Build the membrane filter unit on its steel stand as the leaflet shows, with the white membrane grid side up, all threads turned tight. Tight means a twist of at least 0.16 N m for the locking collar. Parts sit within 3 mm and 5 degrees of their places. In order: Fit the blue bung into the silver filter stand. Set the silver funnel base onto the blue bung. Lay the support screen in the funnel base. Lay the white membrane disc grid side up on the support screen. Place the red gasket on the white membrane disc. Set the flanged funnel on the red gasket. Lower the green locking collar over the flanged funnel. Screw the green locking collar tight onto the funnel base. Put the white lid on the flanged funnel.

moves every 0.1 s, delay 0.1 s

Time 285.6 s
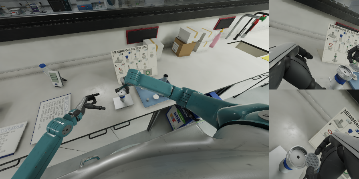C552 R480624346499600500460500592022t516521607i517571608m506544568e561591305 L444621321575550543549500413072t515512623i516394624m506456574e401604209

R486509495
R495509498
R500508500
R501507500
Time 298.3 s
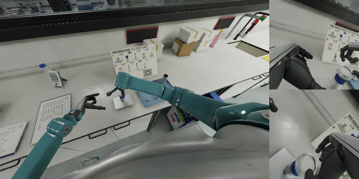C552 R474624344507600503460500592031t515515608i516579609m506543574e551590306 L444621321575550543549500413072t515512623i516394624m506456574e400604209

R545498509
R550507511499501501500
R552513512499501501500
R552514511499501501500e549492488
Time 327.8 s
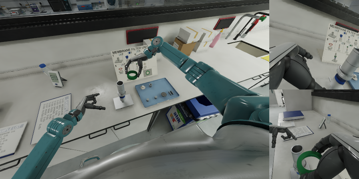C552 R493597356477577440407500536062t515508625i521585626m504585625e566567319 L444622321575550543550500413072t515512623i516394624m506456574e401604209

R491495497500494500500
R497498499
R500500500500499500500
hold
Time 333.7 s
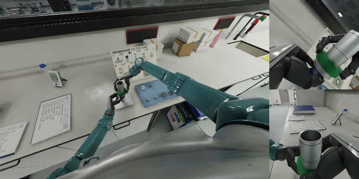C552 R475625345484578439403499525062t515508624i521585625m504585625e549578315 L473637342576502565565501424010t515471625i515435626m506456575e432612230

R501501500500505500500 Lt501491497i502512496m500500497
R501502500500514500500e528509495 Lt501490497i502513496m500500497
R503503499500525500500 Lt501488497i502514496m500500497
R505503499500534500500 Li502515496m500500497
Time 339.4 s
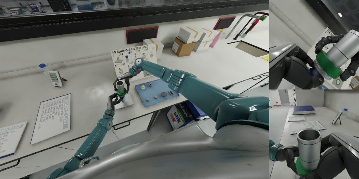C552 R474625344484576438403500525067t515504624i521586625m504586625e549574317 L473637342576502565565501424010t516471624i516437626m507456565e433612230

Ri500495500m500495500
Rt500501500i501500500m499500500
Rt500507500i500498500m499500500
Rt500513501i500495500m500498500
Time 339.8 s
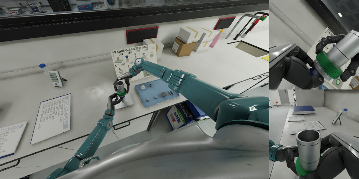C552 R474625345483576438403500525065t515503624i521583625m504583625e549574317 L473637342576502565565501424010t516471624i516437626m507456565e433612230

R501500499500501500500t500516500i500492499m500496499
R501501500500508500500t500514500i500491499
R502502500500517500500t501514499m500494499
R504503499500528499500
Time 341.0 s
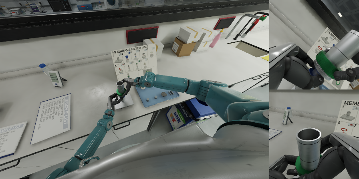C552 R475626344441577475460500592062t516506624i522583625m505583625e580580307 L473637342576502565565501424010t516471624i516437626m507456565e432612230

R501503496500536500500
R500503496500541500500
R500503496500543500500
R500503495501543500500
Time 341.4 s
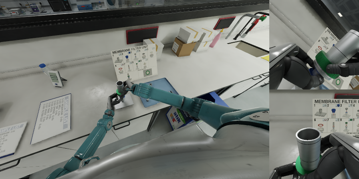C552 R475626344436576507511500599062t516506624i522583625m505583625e574597294 L473637342576502565565501424010t516471624i516436626m507456565e432612230

R499502495501542499500e445523472 Lt502493498i501510497m500499499
R498502496500542499500e440514478 Lt502495499i501508498
R497503496500542499500e437506482
R497502496500537499500e443500486 Lm500500501
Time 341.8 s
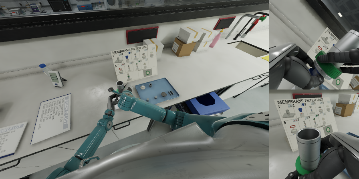C552 R476626343451576542565500576062t516505624i522582625m505582625e553607282 L473637342576502565565501424010t516471624i515436626m507455564e432612230

R498502497500529499500e456495494
R499502499500518499500
R499502499500508499500
R500502500
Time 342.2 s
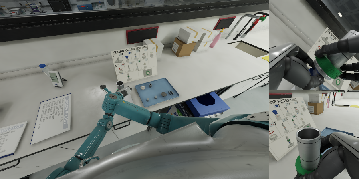C552 R476626343469576557587499549062t516505625i522582625m505582625e535607279 L473637342576502565565501424010t516471624i516436626m507455565e433612230

hold
Ri499492500
Rt500507500i499496500m500498500e502498505
R500501500t500499500i500500499m500501500
Ri500501500
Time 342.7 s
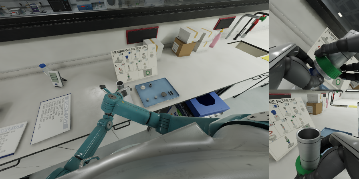C552 R475626343470576557588499548062t516505624i521583625m505582625e534606280 L473637342576502565565501424010t516471624i516436626m507455565e432612230

R500501500500499500500t500499500i500502500m500502500e502499504
R500500501500494500500t500498500i500502500m500502500
R502500502500485500500t500497500i500503500m500503500
R503500503500473500500t500496500i500507500m500507500
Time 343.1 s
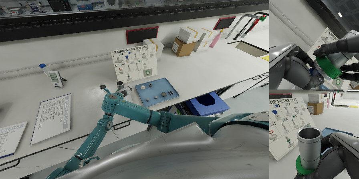C552 R475626343468576556586499551067t516503624i522585625m505585625e536606281 L473637342576502565565501424010t516471624i516437626m507455565e433612230

R503500504500462500500t500498500e558499515
R503500504499456500500t499501500e566490521
R502499504499453500500e566480525
R501499505500452500500e559470528
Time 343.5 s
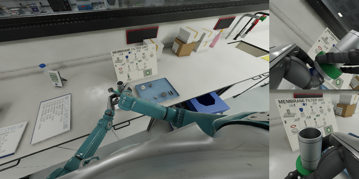C552 R475626344446577533552499586076t516500624i522592625m504591625e557605287 L473637342576502565565501424010t516471624i516437626m507455565e432612230

R500499505500452500500e550462532
R500498505499457501500e536458534
R500498504499463501500
R500498504499467501500
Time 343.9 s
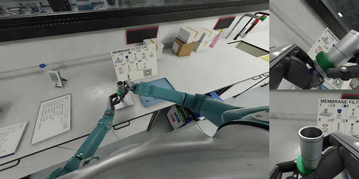C552 R475626343437577492487499599075t515502624i522592625m504592625e578591299 L473637342576502565565501424010t516471624i516437626m507455565e432612230

R499498504499471500500
R500498506499475500500e493468524
R499499506500477500500e488484515
R498499504500477500500e483499507
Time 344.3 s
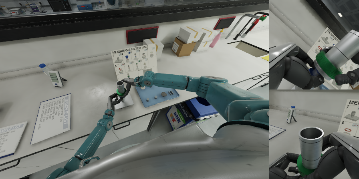C552 R475626344447577466447501585075t515502624i522592625m504592625e579576311 L473637342576502565565501424010t516471624i516437626m507455565e433612230

R497500503500472500500e472510503
R496499502500465500500
R495499500500463501500
R495498500500468501500
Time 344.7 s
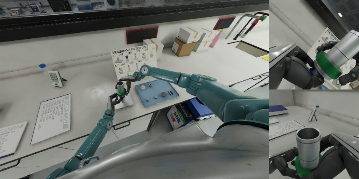C552 R475626345465577447418501557075t515502624i522592625m504592625e567577314 L473637342576502565565501424010t516471624i516437626m507455565e432612230

R498499500500477500500
R500499500500488499500
hold
R501501500
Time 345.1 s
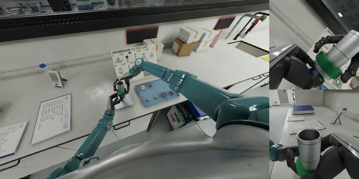C552 R474626344484576438403500525075t515502624i522592625m504592625e550574317 L473637342576502565565501424010t516471624i516437626m507455565e433612230

hold
hold
Rt500502500i500497500m500498500
Rt500505500i500493500m500495500
hold
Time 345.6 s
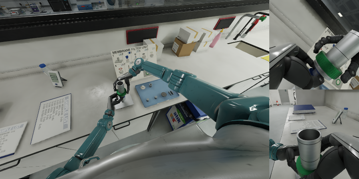C552 R474626344485577438403501525071t515503624i522589625m504590625e549574317 L473637342576502565565501424010t516471624i516437626m507455565e433612230

Rt500505500i500494500m500495500
Rt500499500i500494500m500495500
Rt500499500i500499500m500495500
Rt500501500m499500500
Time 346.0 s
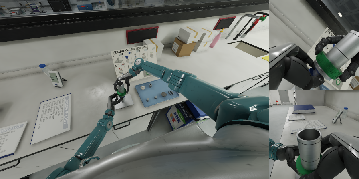C552 R474626344485577438403501525065t515505624i522584625m505585625e549574317 L473637342576502565565501424010t516471624i516437626m507455565e433612230

Rt501507500i499497500m499500500
Rt501512500i499493500m500498500
Rt501515500i499490500m500496500
R500500500500501500500
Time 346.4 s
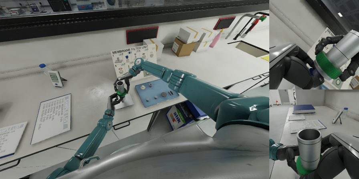C552 R474626344485577438403501525063t515506624i521584625m504585625e549574317 L473637342576502565565501424010t516471624i516437626m507455565e433612230

R501501500500507500500t500514499i500490499m500495499
R502502500500515500500
R504503499500526500500
R505503499500535500500
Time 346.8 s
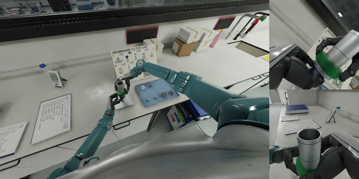C552 R474626345476577441408501539062t515506624i522583625m504583625e556576316 L473637342576502565565501424010t516471624i516437626m507455565e433612230

R505503497500536500500
R504503497500531501500 Lt502494499
R503503497500527501500e525500491 Lt502492498i501510497m500500499
R502503496500526500500
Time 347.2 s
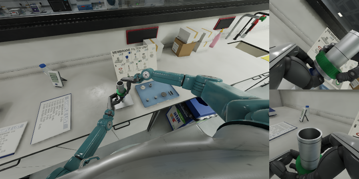C552 R475626345451577459436501577062t516506624i522583625m504583625e575577312 L473637342576502564565501424010t516471624i516437626m507455565e432612230

R501502495500526500500 Lt502495499i501508498
R501502496500526501500 Li501507498
R501503496500529500500
R501503496500535500500 Lm500500501
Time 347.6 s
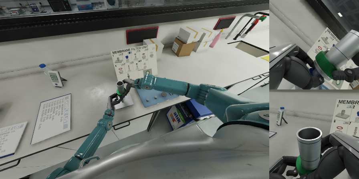C552 R475626344439577480469500595062t515507624i522583625m504584625e580584305 L473637342576502564564501424010t516471624i515437626m507455564e432612230

R500503495500540500500
R500503495500542500500e462540466
R499502495500543500500e453532470 Lt502494499i501508498
R499502495500543500500t498514500i499490500m501496500e445525473
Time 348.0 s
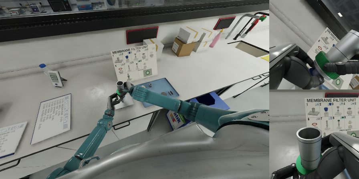C552 R475626344437577515524500597062t515507624i522583625m504584625e571600291 L473637342576502565565501424010t516471624i515437626m507455565e432612230

R498502496500542500500e440517476
R497503496500542499500e437509480
R497503496500538499500e441501485
R497502497500530499500e454495493
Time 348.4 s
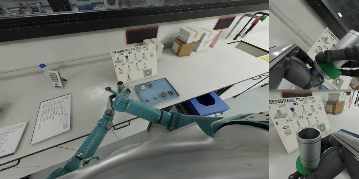C552 R475626343456576548575501567062t514506624i522583625m505584625e547608281 L473637342576502565565501424010t516471624i515436626m507455565e432612230

R498502498500519499500
hold
Rt500515499
hold
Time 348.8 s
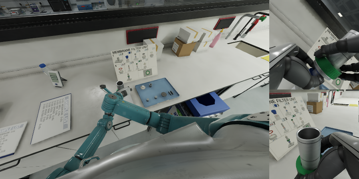C552 R475626343468576557588501548062t514506624i522583625m505584625e534606279 L473637342576502565565501424010t516471624i515436626m507455565e432612230

hold
Rt500507500i500495500m500498500
R500501500t500499500i500499500m500499500
Ri500501500m500501500
R500500500499498500500t500499500i500502500m500502500e503499504
R500500501499491500500t500498500i500502500m500503500e515501506
R502500502500481500500t500497500i500503500m500503500
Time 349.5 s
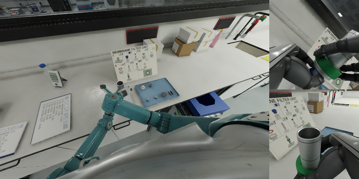C552 R475626343467577555586501550066t515505624i522586626m504586626e535606280 L473637342576502565565501424010t516471624i515437626m507455565e433612230

R503501503500469500500t500496500i499506500m500506500
R503500504500459500500t500498500e562496517
R503500505500454500500e568487523
R502500505500453500500e565477527
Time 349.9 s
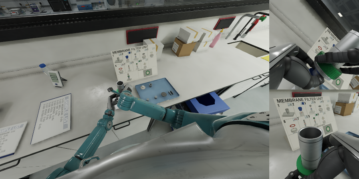C552 R475627344446577534553500585075t514501624i521591626m504591626e553607284 L473637342576502565565501424010t516471624i515437626m507455565e432612230

R501499504500452500500e557467530
R501499504500453500500e546460534
R501498505500459501500e531458534
R500498505499465501500e517457534
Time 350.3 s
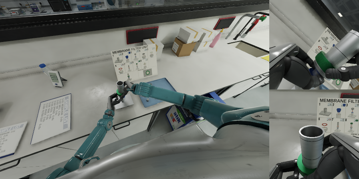C552 R475627343437578493488500599076t514501624i521592626m504592626e576594296 L473637342576502565565501424010t516471624i515437626m507455565e432612230

R499498504499469501500e506454535
R500499505500473501500e498458531
R501499506500476500500e492472521
R499499506500478500500e486490511
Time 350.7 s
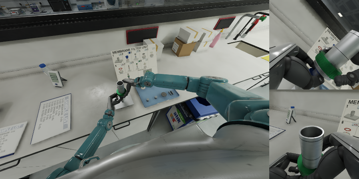C552 R475627344446577467448500585076t514501624i521592626m504592626e580577310 L473637342576502565565501424010t516471624i515437626m507455565e433612230

R497499504500477500500e481504505
R497499503500470500500e468513503
R496499501500463500500
R495499500500464501500
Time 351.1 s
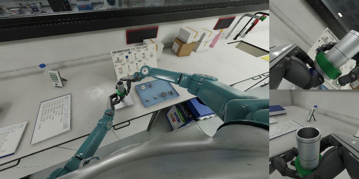C552 R475626345463577448419501559076t514501624i521592626m504592626e571577313 L473637342576502565565501424010t516471624i515437626m507455565e432612230

R496498500500470501500
R498499500500481500500
R500500500500491500500
hold
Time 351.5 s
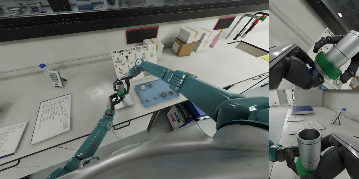C552 R474626344483576438403500526076t514501624i521592626m504592626e551575317 L473637342576502565565501424010t516471624i515437626m507455565e433612230

hold
R500500500t501502500
Rt501506500i500496500m500495500
hold
Rt500506500i500496500m500495500 Lt501494499i501507498
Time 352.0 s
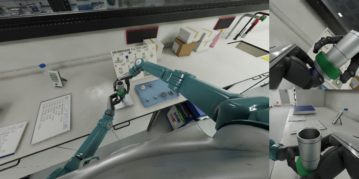C552 R474626344484576438403500525070t515504624i521590626m504590626e549575317 L473637342576502565565501424010t516471624i515437626m507455565e433612230

Rt500501500i500496500m500495500
Ri500496500m500495500
Ri500496500m500495500
Ri500496500m499500500
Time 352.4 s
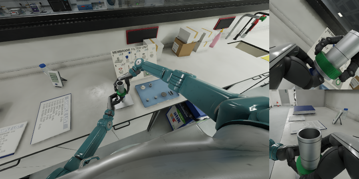C552 R474626344484576438403500525065t515505624i521586626m505585626e549575317 L473637342576502565565501424010t515471625i515437626m507455565e432612230

Rt500505501i500499500m500499500
Rt500511500i500497500m500498499
Rt501516500i500493500m500495499
R501501500501506500500
R501501500501514500500i500492499m500494499
R503502500500524500500t500514499
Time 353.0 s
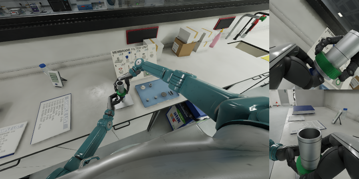C552 R474626344482577438404500528062t516507625i521584626m504584625e551575316 L473637342576502565565501424010t515471625i515437626m507455565e433612230

R504503499500534500500
R505503498500535500500t499515499e552499490 Lt501493498i501509497
R504502497500530501500e538493494 Lt501492498i502511497m500500499
R503503497500526501500e526497493 Lt501491498i502512497m500500498
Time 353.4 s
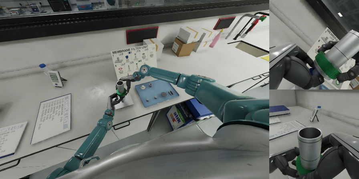C552 R475626345459577452424500565062t517507624i522584625m504583625e571577313 L473637342576502564565501424010t515470624i515436626m507455565e432612230

R502503497500525500500 Lt501494499i501509498
R502502496500525500500 Lt501495499i501508498
R501502496500525500500 Lm500500501
R501503497500526500500
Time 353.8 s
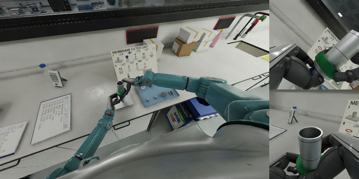C552 R475626344444577470452499588062t516507624i522584625m504584625e580579308 L473637342576502565565501424010t515471625i515437626m507455563e432612230

R501503497500532500500
R501503496500538500500
R500503496500542500500 Lt501494498
R500502496500543500500
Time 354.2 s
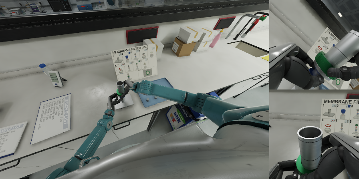C552 R475626344436577497495499600062t515507624i522584625m504584625e577594296 L473637342576502564565501424010t515471625i515437626m507455564e432612230

R500502496501542500500e448529470 Lm500500501
R499502496501542499500e443520475
R498502496500542499500e437512479
R497502496500541499500e437504482
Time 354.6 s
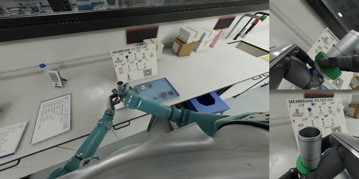C552 R475626343445576534552499585062t516507624i522584625m504584625e557607283 L473637342576502565565501424010t515471624i515437626m507455565e432612230

R498502497500534499500e447497488
R498502497500525499500e462493497
R499502498500514499500
hold
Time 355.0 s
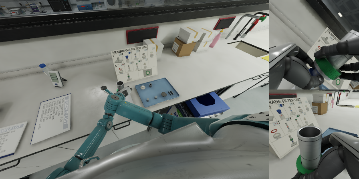C552 R475627343467576556586499551062t516507624i522584625m504584625e536607279 L473637342576502565565501424010t515471624i515437626m507455565e433612230

hold
R500501500t499510500i499494500m501496500e501498504
R500500500t500503500i500498500m500499500e503498507
Rt500499500i500501500m500501500
